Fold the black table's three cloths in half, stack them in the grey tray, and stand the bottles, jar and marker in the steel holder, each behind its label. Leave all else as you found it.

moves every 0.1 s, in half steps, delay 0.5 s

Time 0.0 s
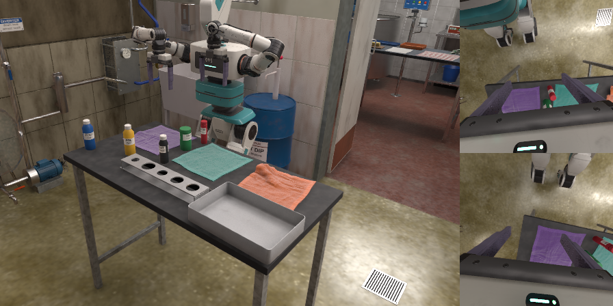C527 R412646724500600500583500444128e374591787 L483633705500600500583500444128e553585686

hold
R500494500 L500494500
R500482500e500482500 L500482500e500482500
R500464500e500464500 L500464500e500464500
R500454500e500456500 L500454500e500456500
R500452500e501456499 L500452500e499456501
R500454500e501458499 L500454500e499458501
R500458500e500460500 L500458500e500460500
R500466500e500462500 L500466500e501462499
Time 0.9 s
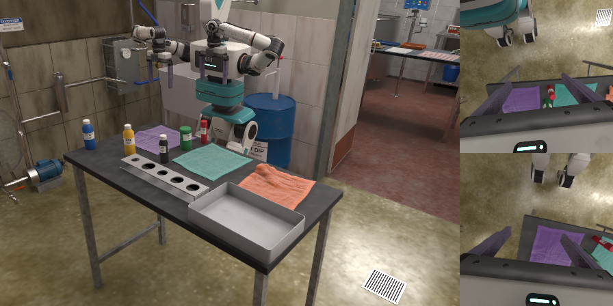C527 R412642723500600500583500444128e374589787 L483630705500600500583500444128e553584687

R500480500e497468500 L500478500e503468497
R500494500
hold
L500502500
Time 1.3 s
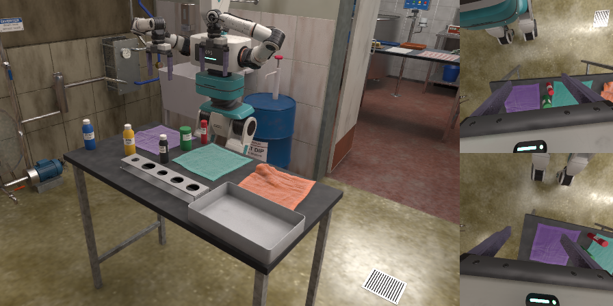C527 R412633723500600500583500444128e374579787 L483620705500600500583500444128e553574687

hold
hold
R500512497499500501500 L496510496
R500528494497500503460 L493524490499498501460
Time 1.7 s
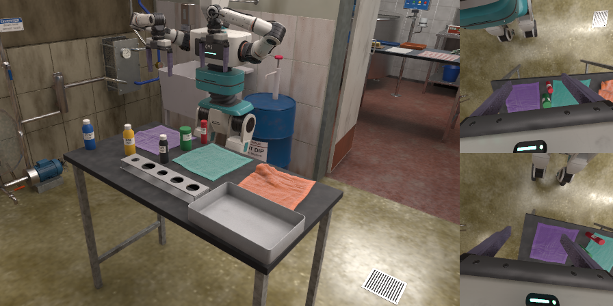C527 R412628724500600500583500444128e374573787 L483615705500600500583500444128e553567686

R500552489494500503460 L485544484496496502460
R499572483493502505460 L479560475494494503460
R498590479492502506500 L472576469493494505500
R500600476488502508460 L469588463490492505460
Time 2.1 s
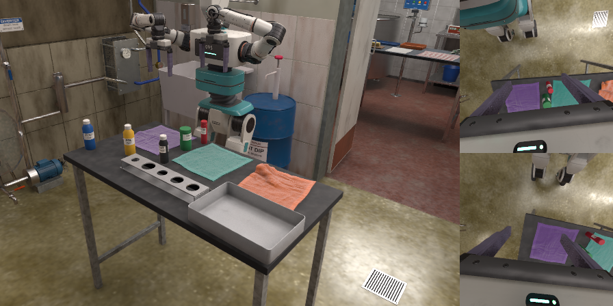C527 R412628723500600500583500444128e374573787 L482616705500600500583500444128e553568686

R500604476488502508460e495536487 L469592463490492505460e485528486
R500602476488502508474e499536483 L469592463492492506462e484528488
R500602476488502508500e502544477 L469590463490492507500
R500602476489502506500e502546477 L469590463489492506500
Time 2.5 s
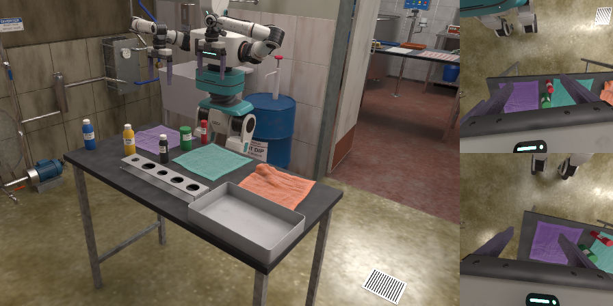C527 R412641720497600496582500443105e373577786 L479627700498600497585500447109e552571684

R498594479489502506500e504540481 L467592464490492505500
R498580482489500506500 L467592464492492506500
R501556487493500505500 L469590463492492506500
R501532493 L469588463490492505500
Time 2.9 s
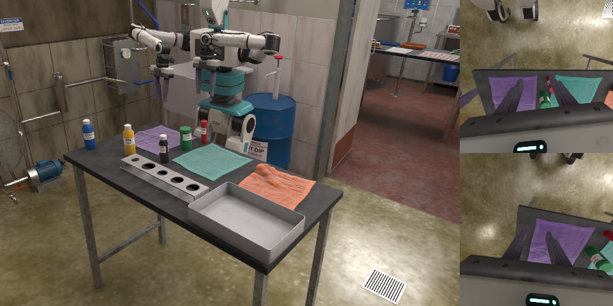C527 R412662716491599488581500442050e372586782 L473645693496600491588499452067e548578681

R500516497499500501500 L472580466490492505500
R499504499 L475566471492494506500e477530495
L484548479495496506500e486518498
R500498500 L490528488
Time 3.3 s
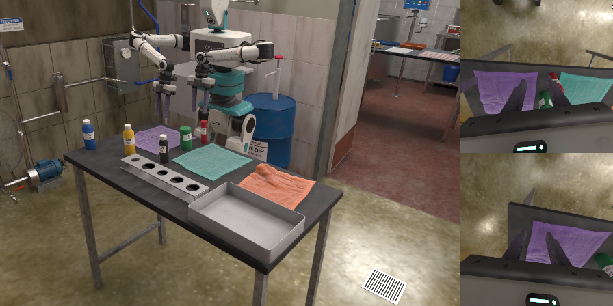C527 R412684711486597480581500441050e373595778 L465668684493598483591499458050e542586678

L494512495499498501500
L499504499
hold
hold
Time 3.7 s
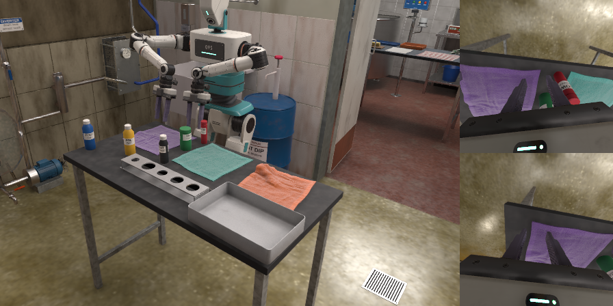C527 R412687710485597479581500441050e374598776 L459685677491597477593500463050e535595676

R500508500 L500508500
R500520500 L500518500
R500530500 L500528500
R500534500 L499534499
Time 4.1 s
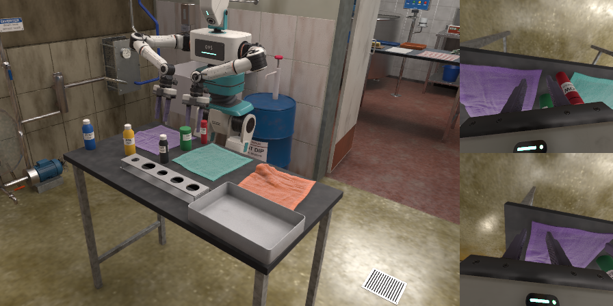C527 R412687710485597479581500441050e374598776 L458687676490597476593500464050e533597676

R499530499 L497530500
R500524500 L499522501
R501516501 L500514500
R500508500 L503510500
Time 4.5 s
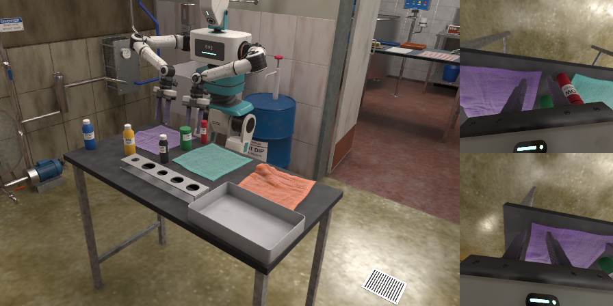C527 R412690710485597479581500441050e374599776 L458690676490597476593500464050e533598676

R500504500 L501506499
hold
hold
R503504497500500500488 L499502501499500499487
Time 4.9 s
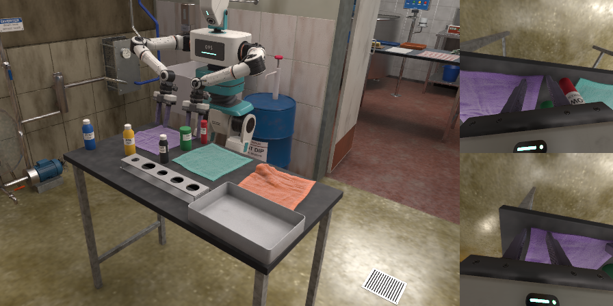C527 R412696710485597479581500441050e374603775 L458696676490597476593500464050e532601676

R506502497500500500475 L497504503499500499475
R507502495 L496504504
R508504494500500500463 L493504505501500499463
R507502495 L495504506501500499500
R501502499501500501490 L499504504501500499490
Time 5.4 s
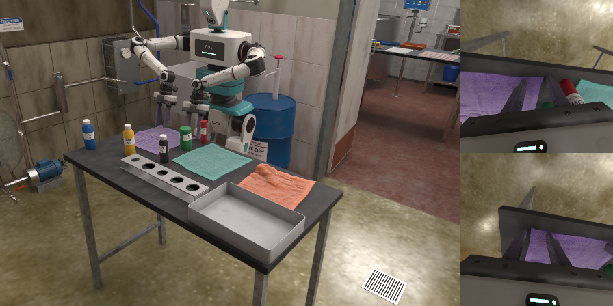C527 R412697710485597479581500441050e374603775 L458697676490597476593501464050e532602676

R501504499501500501494 L499504504501500499493
R503504497500500500494 L496504504499500499494
R504502498500500500492 L496504504499502499494
R504502498501500499491
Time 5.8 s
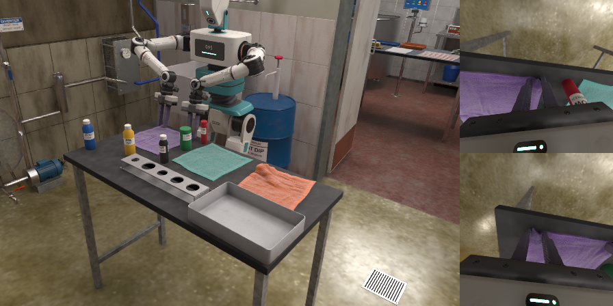C527 R414697709485596478581499441018e375604774 L456697677490597476593501464014e530602676

R503504497501500499491 L499504504503500500500
R500504500500500500495 L501504501
R500502500500500500495 L501504501
R500502500500500500495
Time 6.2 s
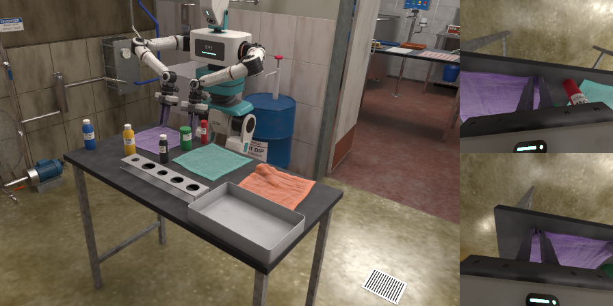C527 R414697708484596479581500441019e376604773 L456697677491596475594500465012e529603676

hold
hold
hold
hold
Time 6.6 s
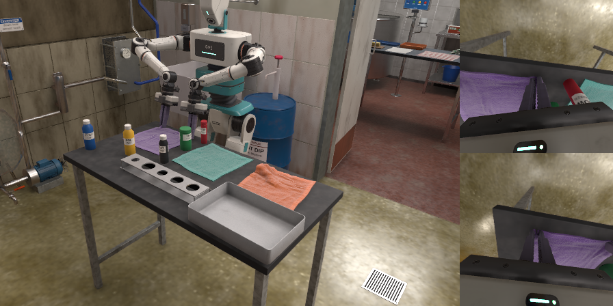C527 R414697708485597479581500441010e376604773 L455697678491597476593500464005e529603676

R497498500500500500490 L501498501
R497492500 L501492501
R496478499 L499480499
R493464496 L494466495e499474501
R488450492 L490450493
R485438489 L484438491
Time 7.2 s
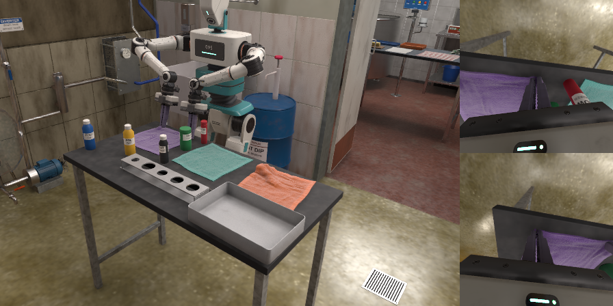C527 R414697708485597479581500441004e376604773 L455697678491597476593500464005e529603676

R480424487 L481424485
R475414485 L477412484
R472406483 L471406481
R469402480501500501500 L469402480e485456511
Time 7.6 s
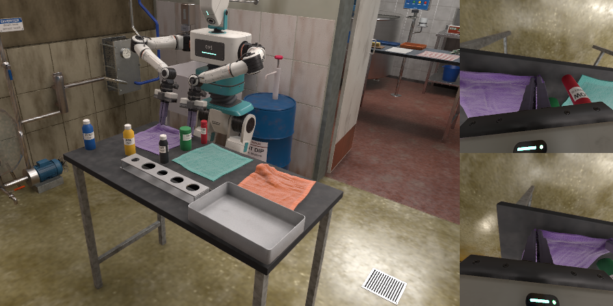C527 R413691707485597478581499441004e375601774 L455691677491597476593500464004e529600676

R471402479 L469400480e485452513
R472402480499502501500 L471400479497502500500e485456513
R477400484497502503500 L475400483496506502500e489458515
R480398487496502504500 L480398484494508503500e495458514
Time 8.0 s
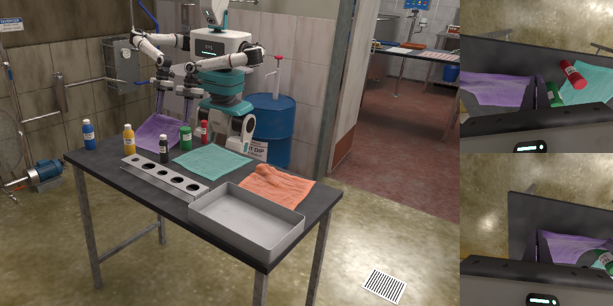C527 R409673704485597478581499441004e374593777 L450673674491597476593500464004e529592677

R487398491493502507500 L484396488493510505500e501460514
R491396495492504509500 L488396489490512505500e508460515
R497400494490506507500 L492400488488516508500e515464514
R504404493489506509500 L497404486488518508500e522468512
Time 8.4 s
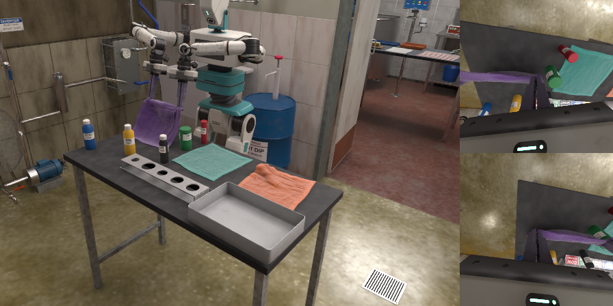C527 R402651700485596478580499441004e374584779 L443651669490596475593500463004e525583679

R511416485489504509500 L505416477488520508500e527476509
R513430477489504509500 L510430468488520508500
R516446471489504509500 L514446464488516508495
R519460468490504507500 L514460464489514506500
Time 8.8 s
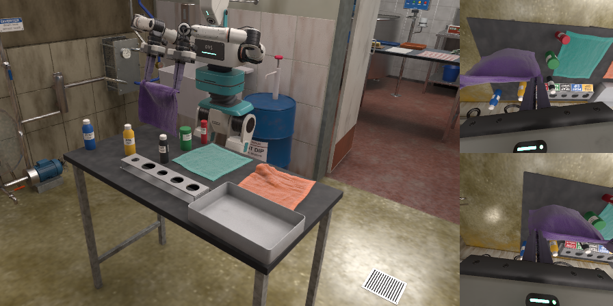C527 R400628698479594473579500439004e377574781 L440628667484594471589501455004e525573683

R517476470493504507500 L513476466492512503500
R514488470495502506500 L513488466494508503500
R512496475494502503500 L510496474494506503500
R508498486 L508500483
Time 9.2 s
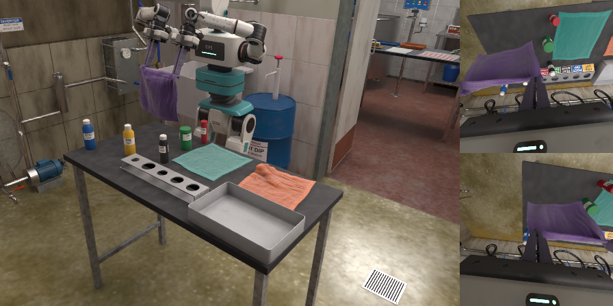C527 R402610694473590467577500436004e383565781 L442610661474590465581501442004e531568685

R503500494
L500500497500500500500
hold
R500500500
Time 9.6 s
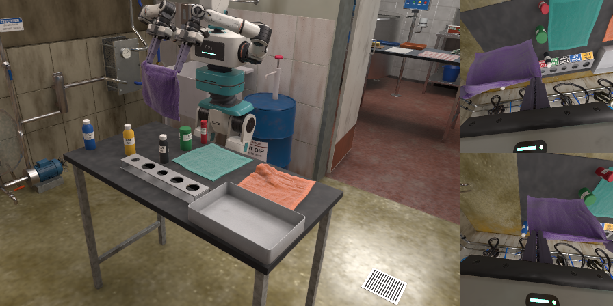C527 R406605688468587463576500435004e389562776 L445605654468587463576500435002e537569684

hold
hold
hold
B500500502
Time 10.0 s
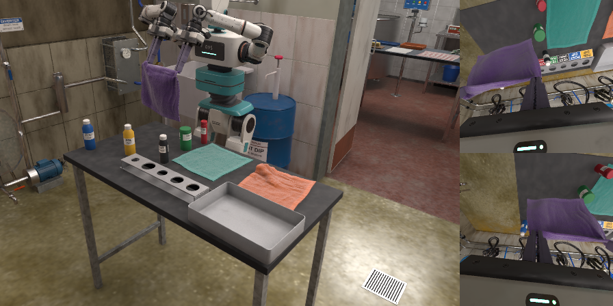C527 R406605686468587462576500434004e390562775 L445605652467587462576500434002e539570683

B499500509
B499500520
L503500500 B498500530
R501500499 L504500498 B497500539
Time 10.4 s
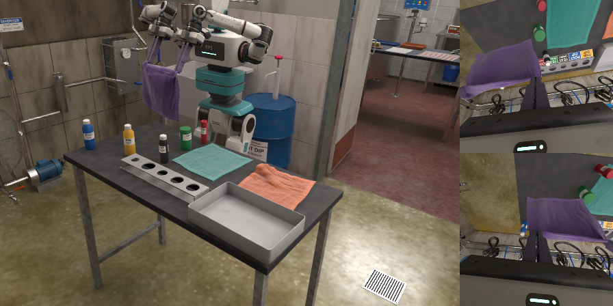C527 R406605686468587462576500434004e390562775 L445605652467587462576500435002e539570683

R501500499 B497500548
B497500556
R503500500 L503500500 B496500563
B495500569
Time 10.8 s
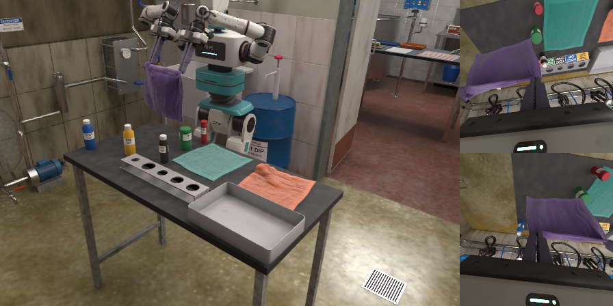C527 R410605684469587461577499437004e391562772 L449605651468587461577500437002e542570685

R503498500499498501500 B495499573
B495499576
L500500500 B495500577
B495500578
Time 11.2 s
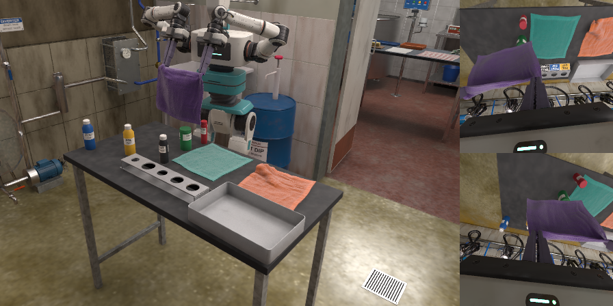C527 R428605674475587457586500448004e397562758 L472605647474587457586500448002e559570694

B495500577
B502500475
R497500500 L497500500
L471504493
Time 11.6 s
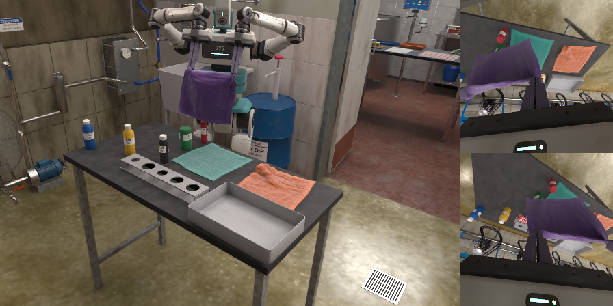C527 R462605663486586452596500472004e409562740 L511605649486587452596500472002e581570713

hold
R527490509 L527496506
hold
hold
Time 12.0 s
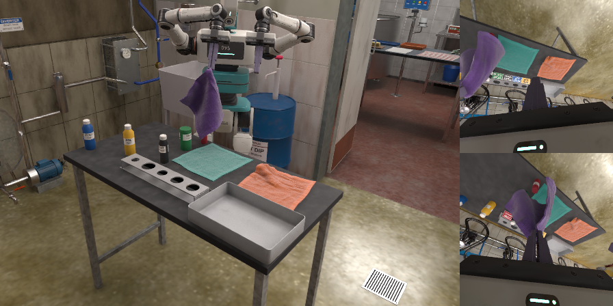C527 R481605663489586450598502483004e420562729 L532605654490586450599502483000e594570728

hold
hold
L504500501
hold
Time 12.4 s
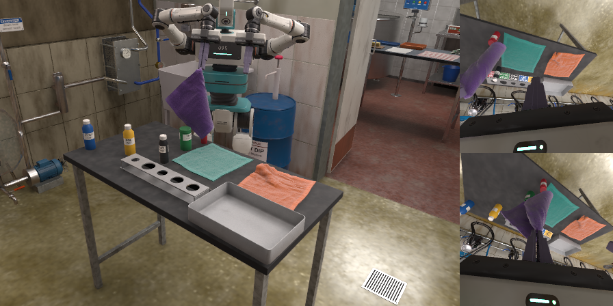C527 R470605663488586451597500477004e414562734 L520605651488586451597500477000e588570721

hold
hold
R500500500
hold
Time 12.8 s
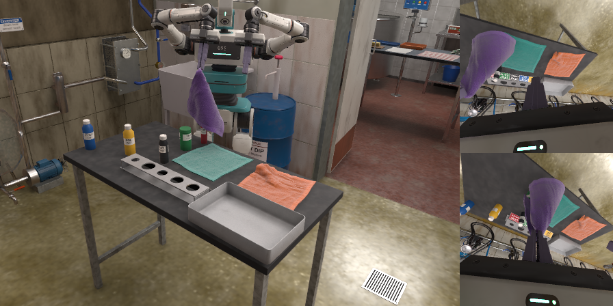C527 R469605663488586451597500477004e414562734 L519605650488587451597500476000e588570721

hold
hold
hold
hold
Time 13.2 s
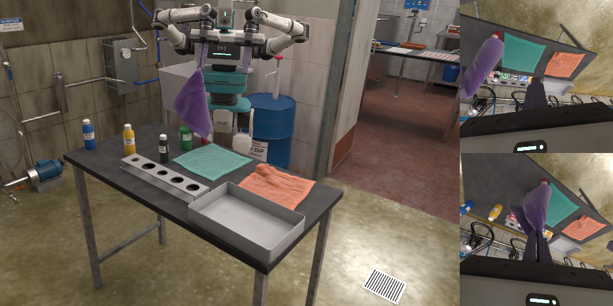C527 R469605662488586451597500477004e414562734 L519605650488587451597500476000e588570721

hold
hold
hold
hold
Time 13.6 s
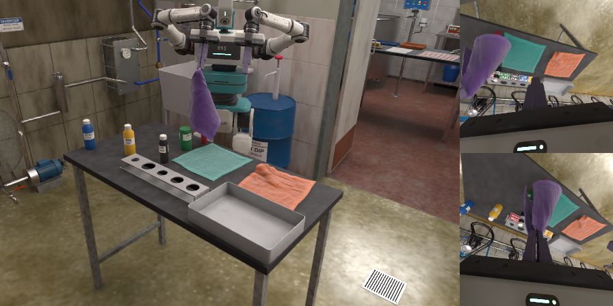C527 R469605662488586451597500477004e414562734 L519605650488587451597500476000e588570721

hold
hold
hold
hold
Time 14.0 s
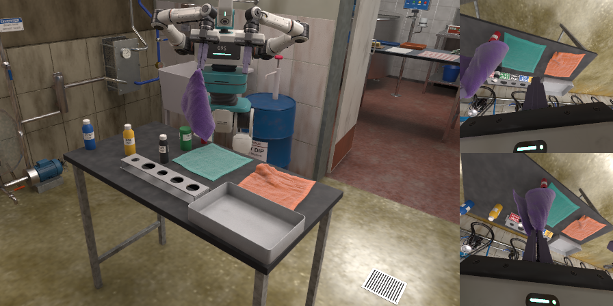C527 R469605662488586451597500477004e414562734 L519605650488587451597500476000e588570721

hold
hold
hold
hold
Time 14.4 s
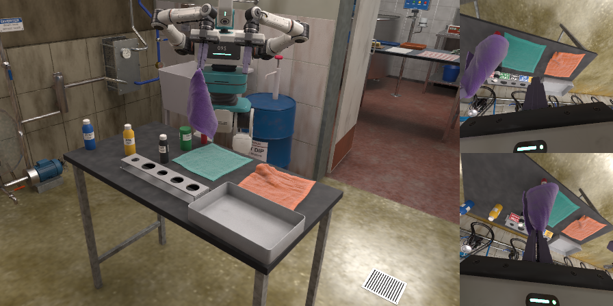C527 R469605662488586451597500477004e414562734 L519605650488587451597500476000e588570721

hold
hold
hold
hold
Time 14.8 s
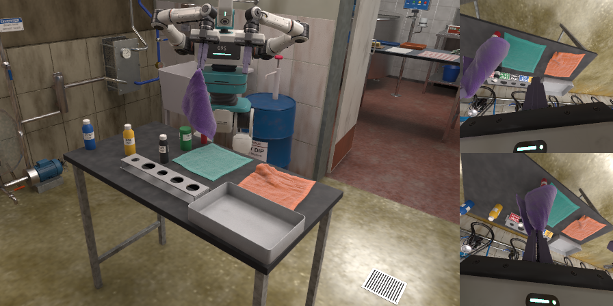C527 R469605662488586451597500477004e414562734 L519605650488587451597500476000e588570721

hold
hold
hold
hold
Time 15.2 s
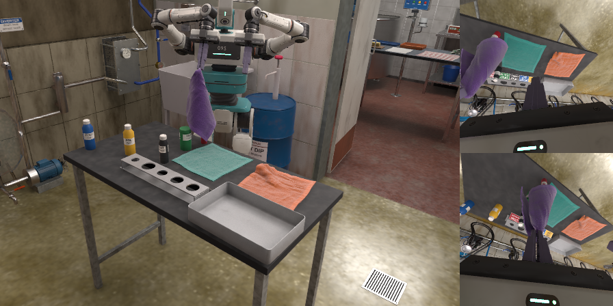C527 R469605662488586451597500477004e414562734 L519605650488587451597500476000e588570721

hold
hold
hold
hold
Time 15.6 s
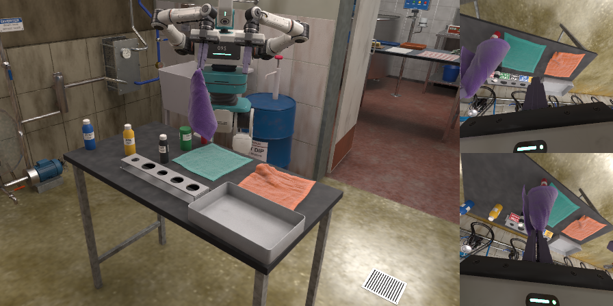C527 R469605662488586451597500477004e414562734 L519605650488587451597500476000e588570721

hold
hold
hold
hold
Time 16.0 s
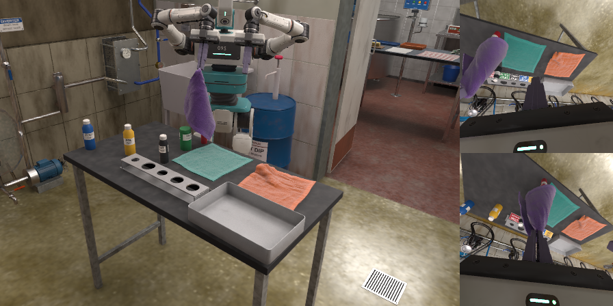C527 R469605662488586451597500477004e414562734 L519605650488587451597500476000e588570721

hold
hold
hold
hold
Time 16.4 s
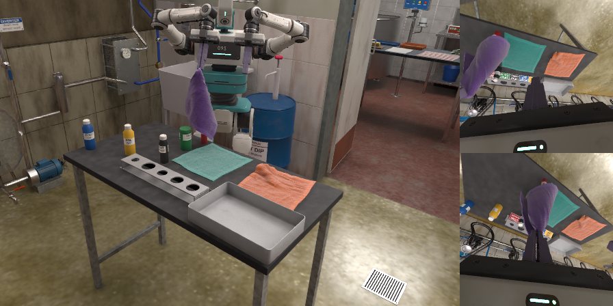C527 R469605662488586451597500477004e414562734 L519605650488587451597500476000e588570721

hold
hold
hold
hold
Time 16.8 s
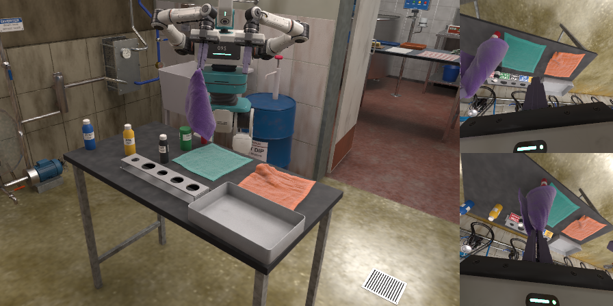C527 R469605662488586451597500477004e414562734 L519605650488587451597500476000e588570721

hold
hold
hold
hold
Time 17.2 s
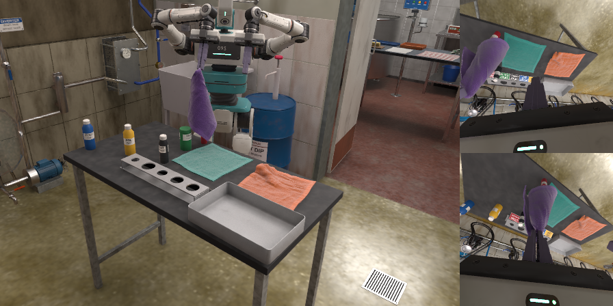C527 R469605662488586451597500477004e414562734 L519605650488587451597500476000e588570721

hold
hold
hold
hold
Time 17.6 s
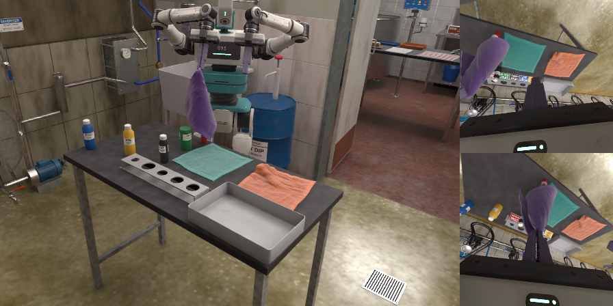C527 R469605662488586451597500477004e414562734 L519605650488587451597500476000e588570721

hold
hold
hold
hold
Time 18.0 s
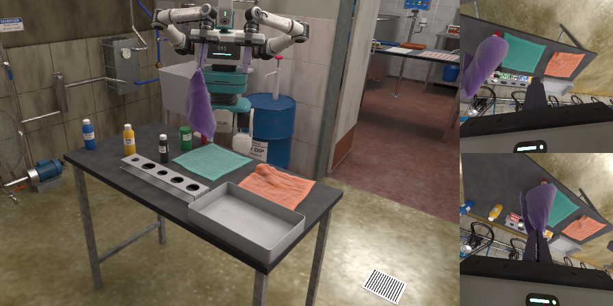C527 R469605662488586451597500477004e414562734 L519605650488587451597500476000e588570721

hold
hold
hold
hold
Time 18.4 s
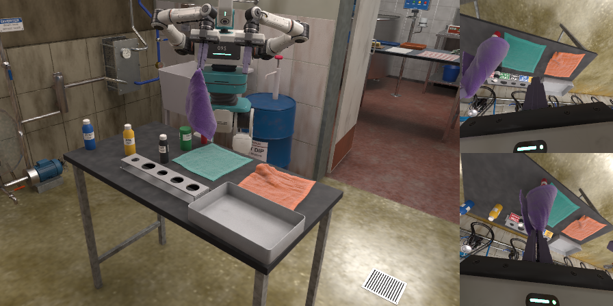C527 R469605662488586451597500477004e414562734 L519605650488587451597500476000e588570721

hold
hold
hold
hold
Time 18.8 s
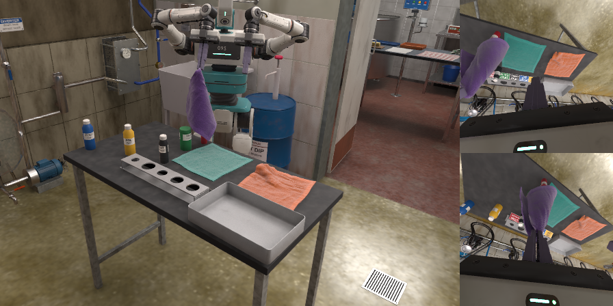C527 R469605662488586451597500477004e414562734 L519605650488587451597500476000e588570721

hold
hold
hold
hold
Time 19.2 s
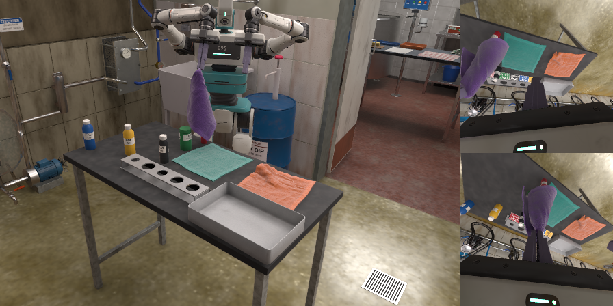C527 R469605662488586451597500477004e414562734 L519605650488587451597500476000e588570721

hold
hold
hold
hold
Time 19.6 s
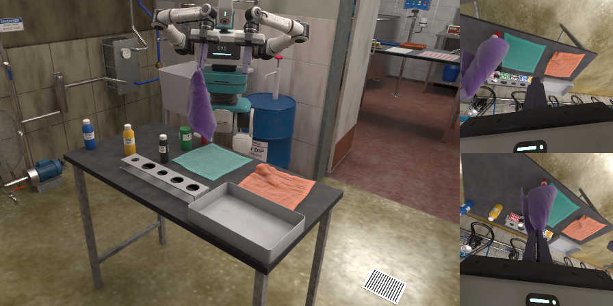C527 R469605662488586451597500477004e414562734 L519605650488587451597500476000e588570721

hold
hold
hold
R500488500
